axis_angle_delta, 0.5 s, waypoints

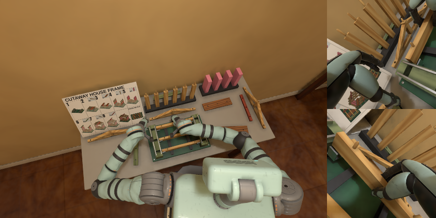R 430 179 74, -2 1 -100, 90 45 -1, 8, tips 14 31 106, 18 53 106, 4 51 106. L 371 349 128, 0 0 -100, -100 5 0, 67, tips 12 0 105, 18 -79 105, 3 -79 105. Base. Camera 22 189 1175, 42 6 -91, 10 -99 -2

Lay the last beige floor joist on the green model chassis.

right position: 0.0 0.0 -0.6; gripper: 0.0; thumb: 0.0 1.9 -0.7; index: 0.0 -0.6 -0.1; middle: 0.0 -1.3 -0.6
left position: 0.1 0.0 0.0; rotation: -0.83 0.49 0.25 0.3; gripper: 6.7; thumb: 0.0 0.0 0.0; index: 0.0 0.0 0.0; middle: 0.0 -0.1 0.0
base: 0.0 0.0 0.0
